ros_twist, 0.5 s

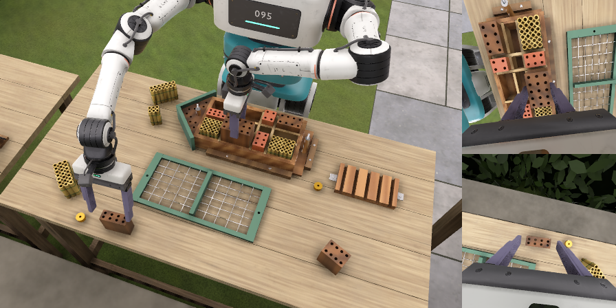R 721 -234 107, 28 2 -96, 7 -100 0, 94. L 347 -3 112, 0 0 -100, 100 -1 0, 55. Base. Camera 1034 201 1029, -53 -17 -83, -32 95 1

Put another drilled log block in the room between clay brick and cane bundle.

right_twist: {linear: {x: 0.000, y: 0.000, z: 0.000}, angular: {x: 0.00, y: 0.00, z: 0.00}}
right_gripper: {position: 0.094}
left_twist: {linear: {x: 0.000, y: -0.001, z: -0.025}, angular: {x: 0.00, y: 0.00, z: 0.00}}
left_gripper: {position: 0.045}
cmd_vel: {linear: {x: 0.000, y: 0.000}, angular: {z: 0.000}}
